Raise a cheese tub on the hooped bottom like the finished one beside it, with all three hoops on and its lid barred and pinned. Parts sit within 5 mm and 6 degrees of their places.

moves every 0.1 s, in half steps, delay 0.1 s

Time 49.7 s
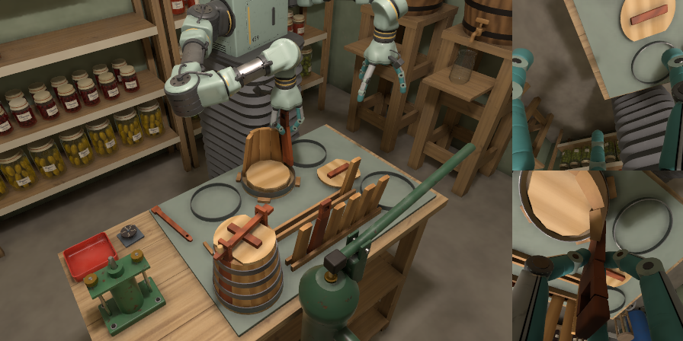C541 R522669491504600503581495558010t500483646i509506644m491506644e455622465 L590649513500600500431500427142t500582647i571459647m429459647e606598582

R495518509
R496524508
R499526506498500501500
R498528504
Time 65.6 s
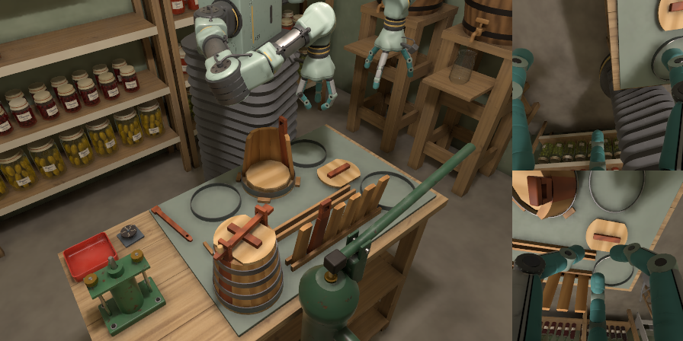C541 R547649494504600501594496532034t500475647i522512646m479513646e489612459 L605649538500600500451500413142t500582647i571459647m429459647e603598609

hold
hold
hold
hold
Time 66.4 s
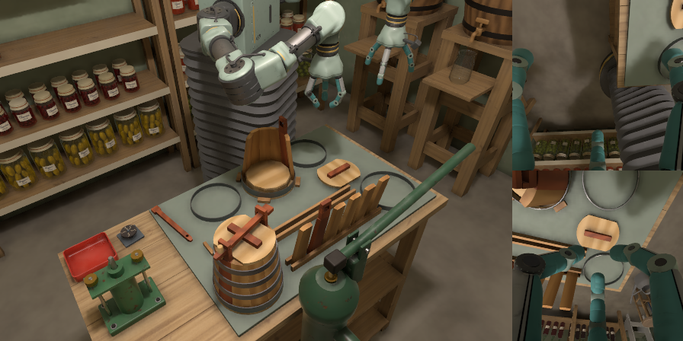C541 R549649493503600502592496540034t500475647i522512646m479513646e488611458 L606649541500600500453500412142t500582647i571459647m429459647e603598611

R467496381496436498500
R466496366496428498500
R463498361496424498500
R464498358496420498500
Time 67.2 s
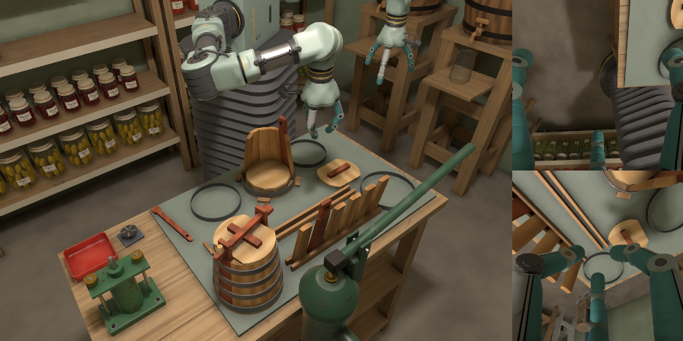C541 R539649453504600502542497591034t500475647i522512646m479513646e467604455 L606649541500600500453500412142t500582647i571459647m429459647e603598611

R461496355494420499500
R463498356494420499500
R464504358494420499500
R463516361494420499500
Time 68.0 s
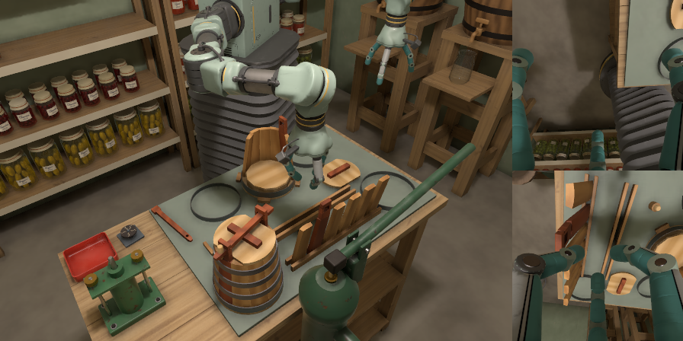C541 R529655410504600502464500593034t500475647i522512646m479513646e475603456 L606649541500600500453500412142t500582647i571459647m429459647e603598612

R482582435496456498500
R488566459496470501500
R493540478497482500500
hold
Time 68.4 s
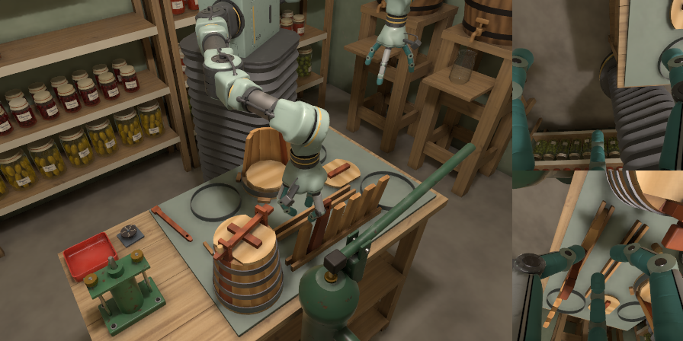C541 R526666400504600502444501583034t500475647i522512646m479513646e482607457 L606649541500600500453500412142t500582647i571459647m429459647e603598612

hold
hold
R498498507
hold
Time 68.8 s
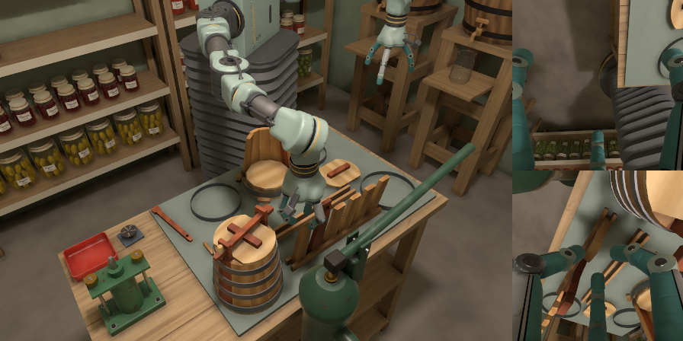C541 R526669398504600501441501581034t500475647i522512646m479513646e485608457 L606649541500600500453500412142t500582647i571459647m429459647e603598612

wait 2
R497496510
hold
R497494510
hold
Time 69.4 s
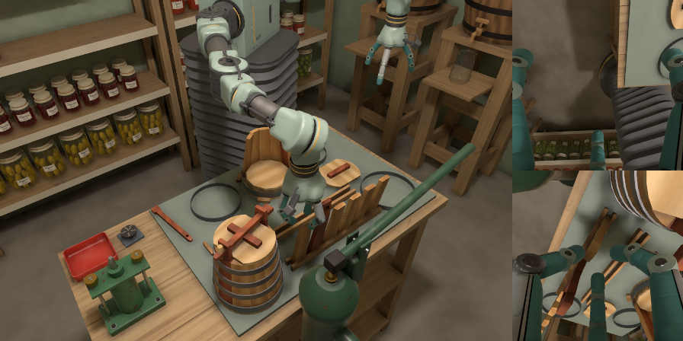C541 R526669398504600501441501581034t500475647i522512646m479513646e484609457 L606649541500600500453500412142t500582647i571459647m429459647e603598612

hold
hold
R498504507
R499514508
R499532508
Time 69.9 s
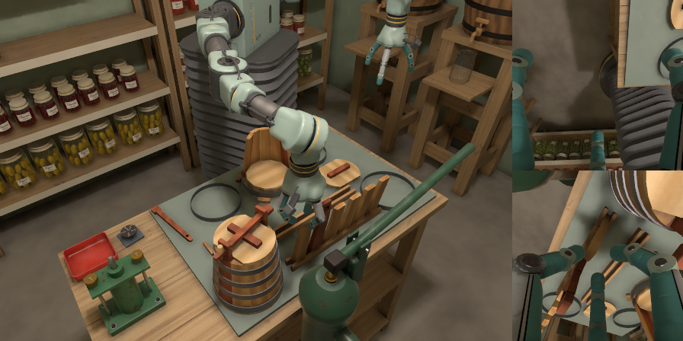C541 R526669399504600501441501581034t500475647i522512646m479513646e484608457 L606649541500600500453500412142t500582647i571459647m429459647e603598612

R499546508500500503500
R501552507
R501550507t500504500i497499500m503498500
R499536506500500500500t500512500i490495500m509494500
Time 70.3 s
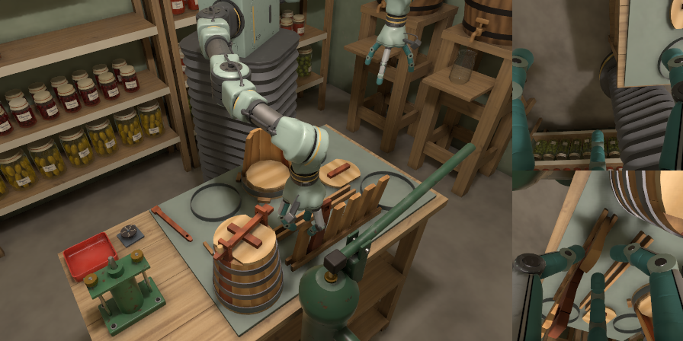C541 R527676399503600501441500581034t500475647i522512646m479513646e485612457 L606649541500600500453500412142t500582647i571459647m429459647e603598612

R498522507t500512500m509494500
Rt500503500i497498500m503498500
Rt500503498i495497497m505497497
Rt500508495i491494494m509494494
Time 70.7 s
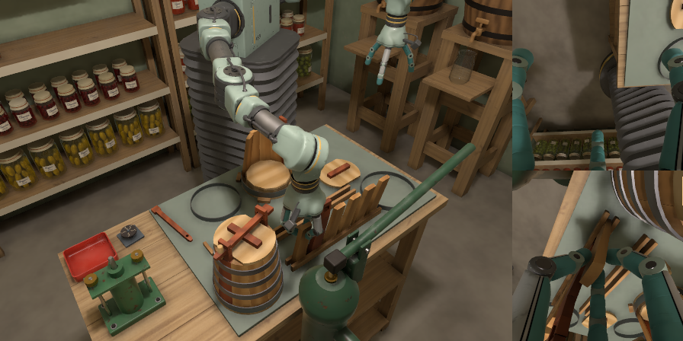C541 R527680399503600502441500581018t500483647i514509646m486508646e486615458 L606649541500600500453500412142t500582647i571459647m429459647e603598612

Rt500512494i488492493m513492493
Ri490492494m510493494
R498496507t500512494i494492496m507492496
Ri496492497m504492497
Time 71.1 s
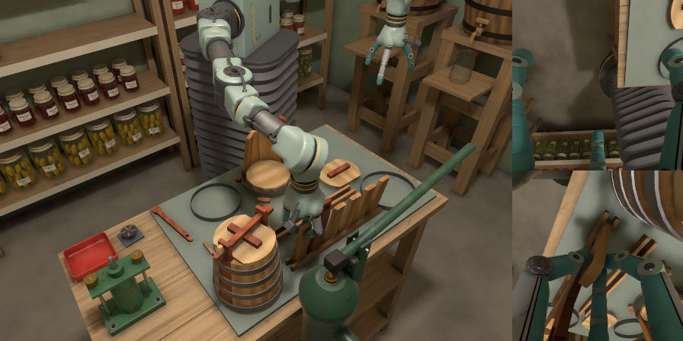C541 R527680399503600502441500581010t500484646i508508644m492508644e486615458 L606649541500600500453500412142t500582647i571459647m429459647e603598612

Ri497491497
R498494507m503491497
R498486507
R498472507i498490497
R491448515
R484430525499498498500i499490497m502490497
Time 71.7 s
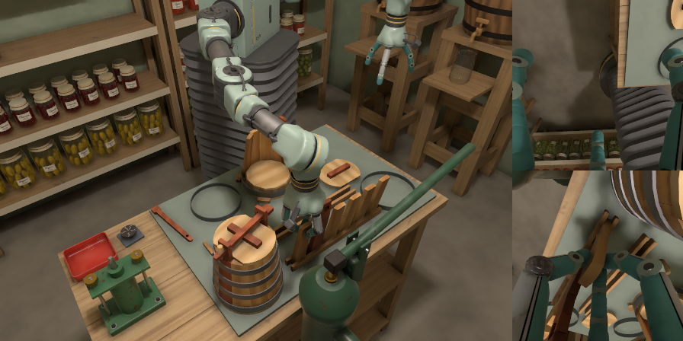C541 R527679399503600502441500581010t500484646i508508644m492507644e486614457 L606649541500600500453500412142t500582647i571459647m429459647e603598612

R472426548499492498500
R458434569500484500500
R448452592498474501500i499490497m501490497
R439468610500460503500
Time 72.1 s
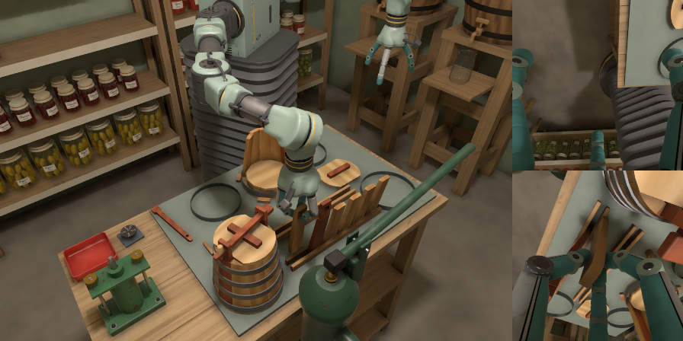C541 R523669405503600501438501578009t500483646i509507644m492507644e473609456 L606649541500600500453500412142t500582647i571459647m429459647e603598612

R439482622500450503500
R438492631500442503500i500490497m500490497
R438498634501438502500
R436500635502436503500
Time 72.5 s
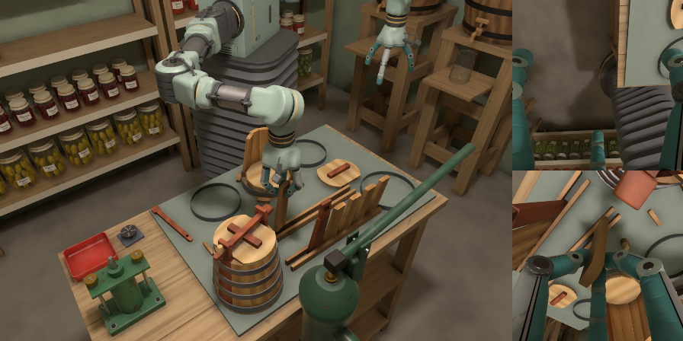C541 R513666425501600500418501557010t500483646i509506644m491506644e449608457 L606649541500600500453500412142t500582647i571459647m429459647e603598612

R436502635502436503500
R436500635502436503500
R436500635502438503500
R438500634502440503500
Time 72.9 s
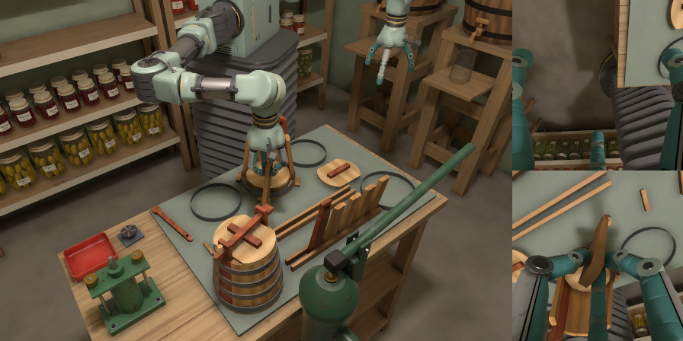C541 R504667442500600501405499531010t500483646i509506644m491506644e438609460 L606649541500600500453500412142t500582647i571459647m429459647e603598612

R438502634502444503500t500514493i500491498m499490497
R439502632502448503500
R444506629504458502500
R452508623504466502500
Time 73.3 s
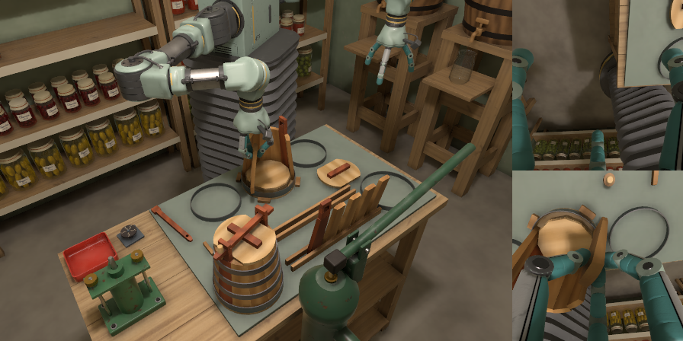C541 R494668464498600501400498500010t500483646i509506644m491506644e425610465 L606649541500600500453500412142t500582647i571459647m429459647e603598611

R464510603503478500500
R477510580501486502500
R487508551
R492504529
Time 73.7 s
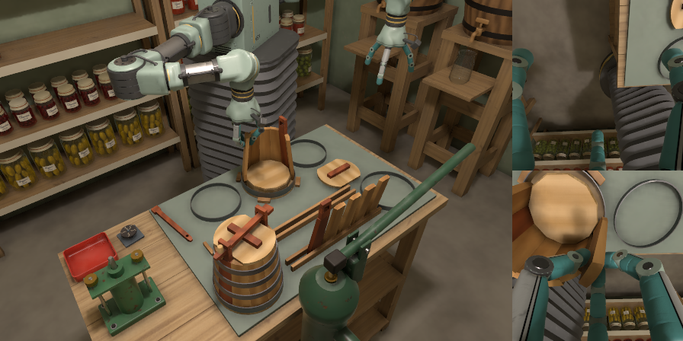C541 R489670478497600502401497490010t500483646i509506644m491506644e422611467 L606649541500600500453500412142t500582647i571459647m429459647e603598611

hold
hold
hold
hold
R500496503
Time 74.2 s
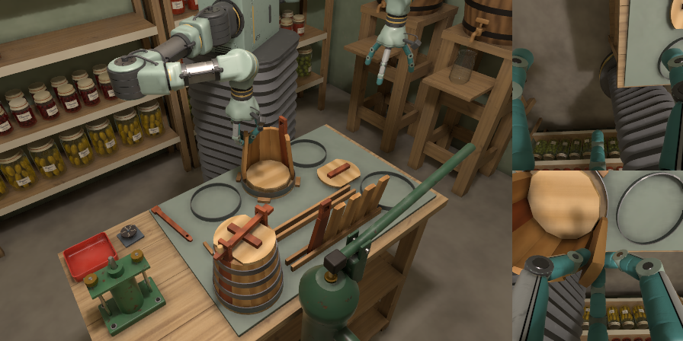C541 R489670479497600502401497489010t500483646i509506644m491506644e421611467 L606649541500600500453500412142t500582647i571459647m429459647e603598611

hold
R501496502
R502496499
hold
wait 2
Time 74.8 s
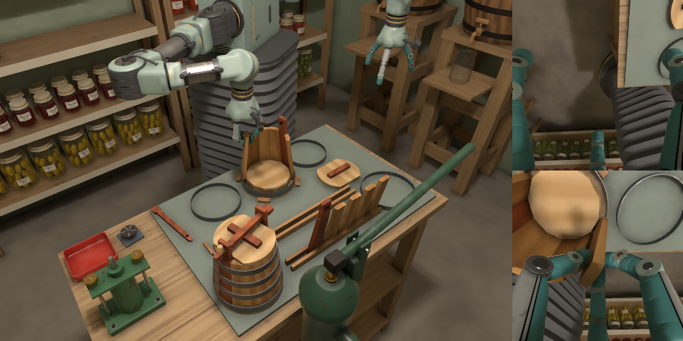C541 R489670479497600502401497490010t500483646i509506644m491506644e422611467 L606649541500600500453500412142t500582647i571459647m429459647e603598611

hold
R499498506t500515493m500491498
R499502508500502500500
R499508511
R497514512500502497500
R496520511500502497500
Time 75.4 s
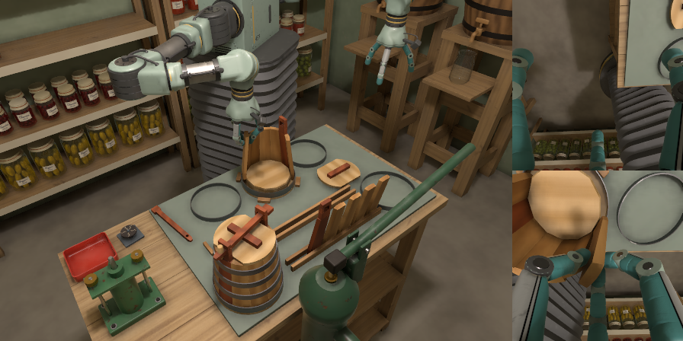C541 R489671479497600502401497490010t500483646i509506644m491506644e422611467 L606649541500600500453500412142t500582647i571459647m429459647e603598611

R496524508
R497526505
R498526504
R500522503
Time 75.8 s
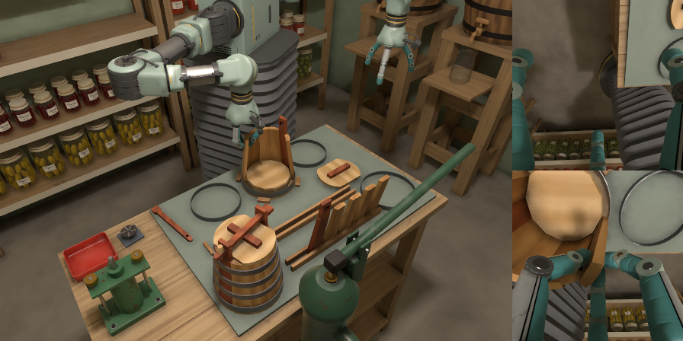C541 R489674480498600502400498491010t500483646i509506644m491506644e421611467 L606649541500600500453500412142t500582647i571459647m429459647e603598611

R500518503t500511494i500493498m500493498
Rt500504498i500498499m500498499
R500504503t500499500i501500500m499500500
R500500503t500498500i502501500m498501500
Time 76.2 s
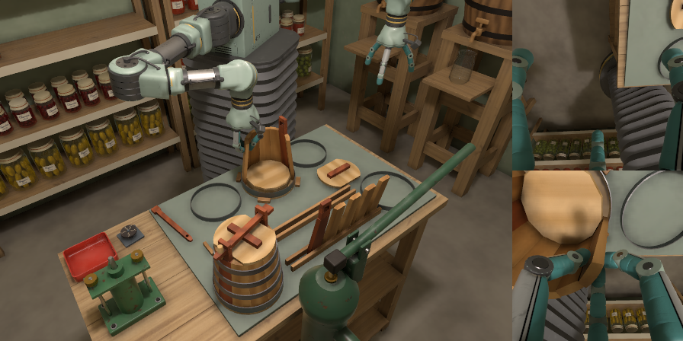C541 R489678480498600502400498491010t500483646i509506644m491506644e421611467 L606649541500600500453500412142t500582647i571459647m429459647e603598611

Rt500497500i503502500m496501500
Rt500496499i504502500m496502500
Rt500494500i509504502m491504502
Rt500496500i509504502m492504502
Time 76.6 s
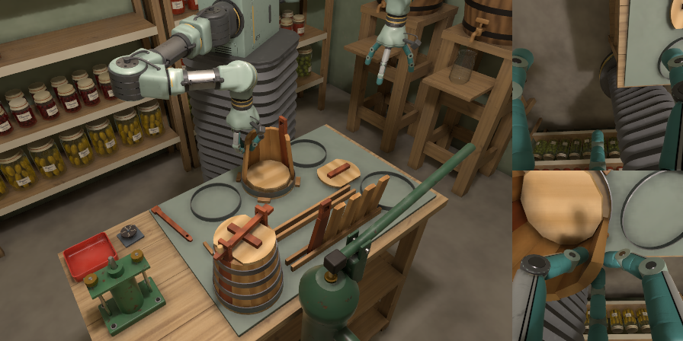C541 R489678480498600502400498491017t500479646i512508644m488508644e421611467 L606649541500600500453500412142t500582647i571459647m429459647e603598611

Rm493504502
Ri504502501
Ri503501501
hold
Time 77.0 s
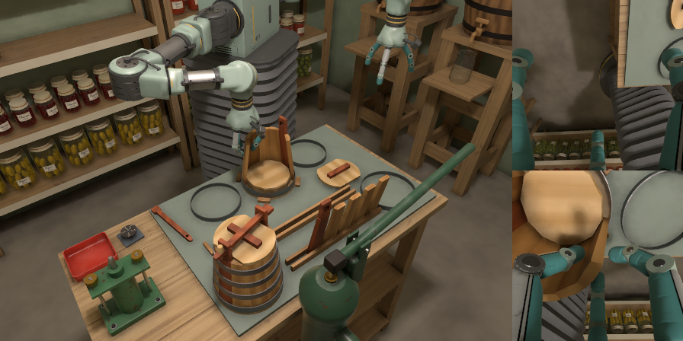C541 R489678480498600502400498491032t500475646i520512646m480512646e421611467 L606649541500600500453500412142t500582647i571459647m429459647e603598611

Rm499500500
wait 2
R500482503
R500466503
R502434499499502498500
R507408492499506498500
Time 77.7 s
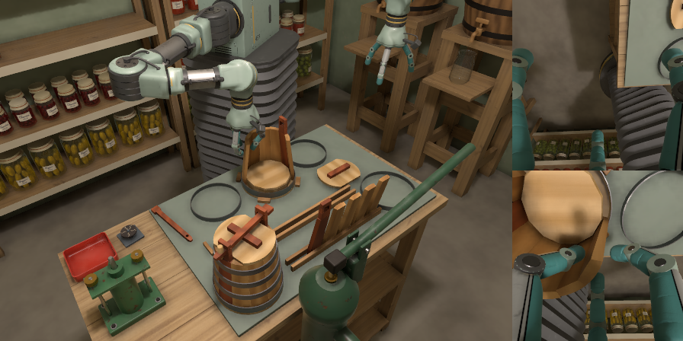C541 R489676480498600502400498491033t500475646i522512647m479512646e421611467 L606649541500600500453500412142t500582647i571459647m429459647e603598611

R517390476500514500500
R529384456500524500500
R545398434498534501500
R560414414497542500500
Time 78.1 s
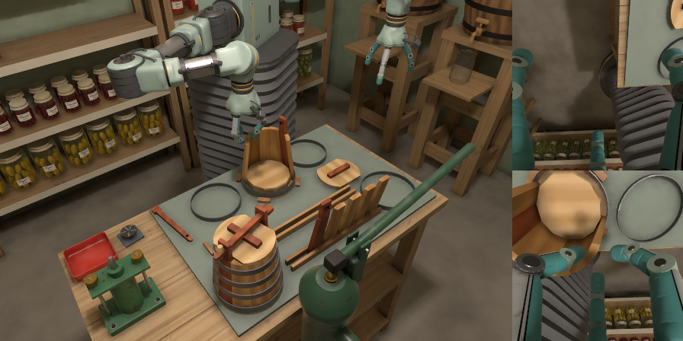C541 R491663477498600502400499496033t500475646i522512647m479512646e423610466 L606649541500600500453500412142t500582647i571459647m429459647e603598611

R570440398497548500500
R577460388497550500500e582484468
R579478381497550500500e584484471
R580488378497548500500e591480474
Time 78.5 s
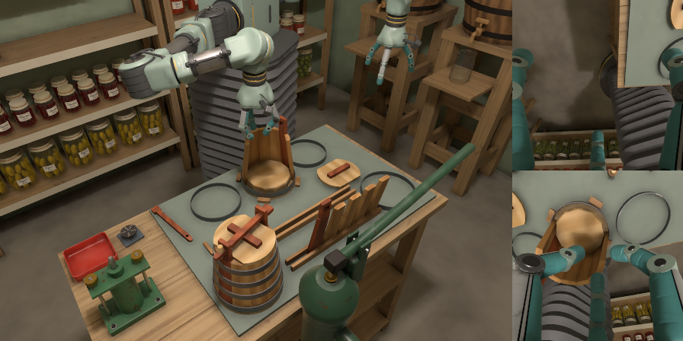C541 R501652463499600502402499519033t500475646i522512647m479512646e432608462 L606649541500600500453500412142t500582647i571459647m429459647e603598611

R580494378497548500500
R580496375496548498500
R581496377496548498500
R581498377496548498500
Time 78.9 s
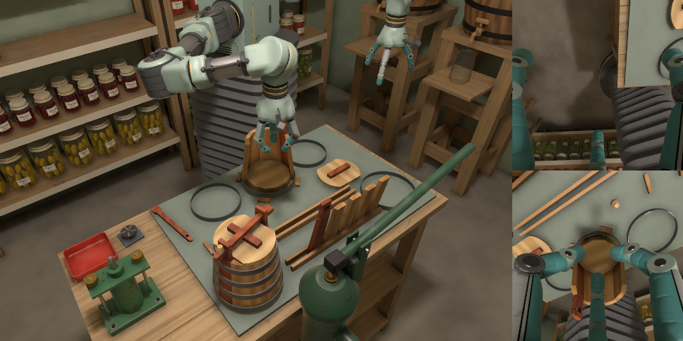C541 R513651444499600502410499543033t500475646i522512647m479512646e446605458 L606649541500600500453500412142t500582647i571459647m429459647e603598611

R581502377496548498500
R580508378497548500500
R576514384497546500500
R571520393497542500500
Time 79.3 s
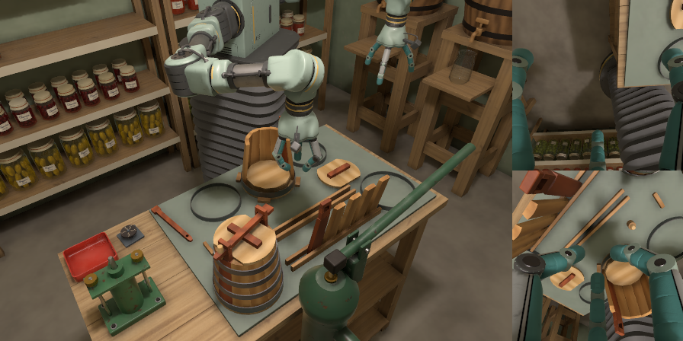C541 R527651422500600501426499567033t500475646i522512647m479512646e468603456 L606649541500600500453500412142t500582647i571459647m429459647e603598612

R559524413494534499500
R543522435494526499500
R527516460496518498500
R512508480497510500500
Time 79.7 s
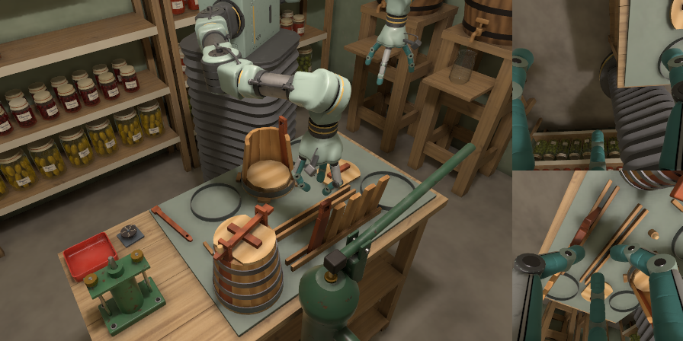C541 R536655408500600500439500579033t500475646i522512647m479512646e486603458 L606649541500600500453500412142t500582647i571459647m429459647e603598612

hold
hold
hold
hold
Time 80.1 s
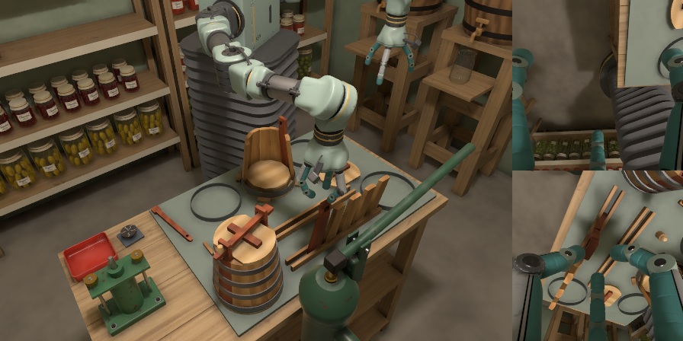C541 R537656406500600499442501581033t500475646i522512647m479512646e488603458 L606649541500600500453500412142t500582647i571459647m429459647e603598612

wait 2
R498496507
R496496508
R495496509
hold
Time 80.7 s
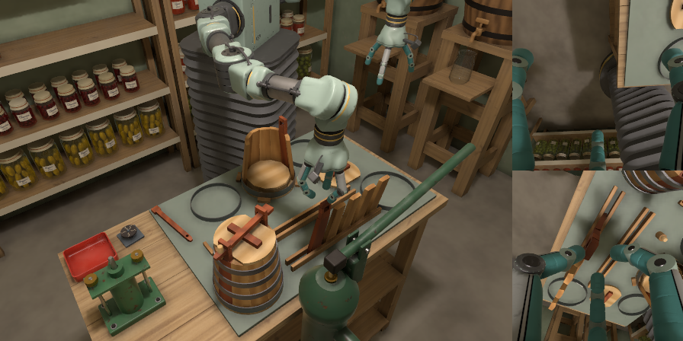C541 R537656406500600499442501581033t500475646i522512647m479512646e488603458 L606649541500600500453500412142t500582647i571459647m429459647e603598612

hold
hold
hold
R499506506
R501516504502498499500
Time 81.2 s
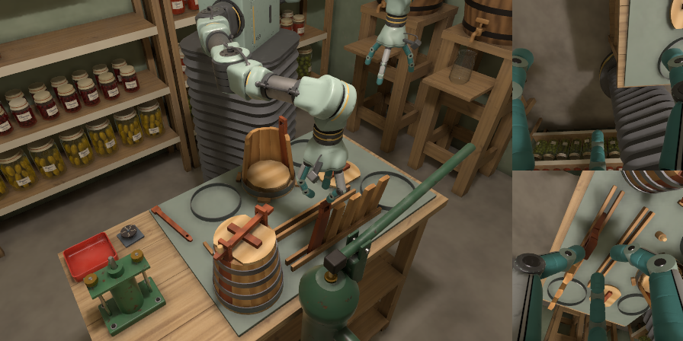C541 R537656407500600499442501581033t500475646i522512647m479512646e487603458 L606649541500600500453500412142t500582647i571459647m429459647e603598612

R502538506
R504558505
R502578506
R501586504
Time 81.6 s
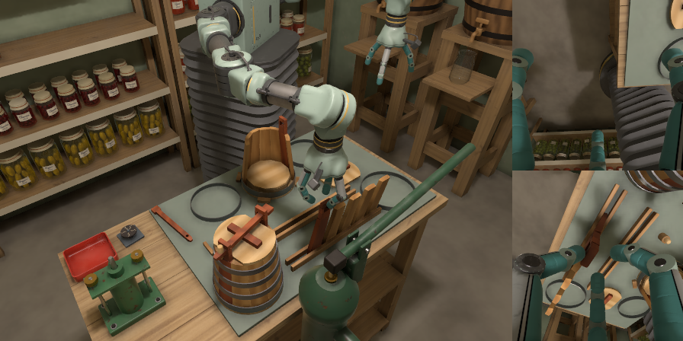C541 R538662407501600500441500581033t500475646i522512647m479512646e488606458 L606649541500600500453500412142t500582647i571459647m429459647e603598612

R499586506
R498576504t500504500i496498500m503498500
R497556505t500511500i489494500m510495500
R497536505t500511500m510495500
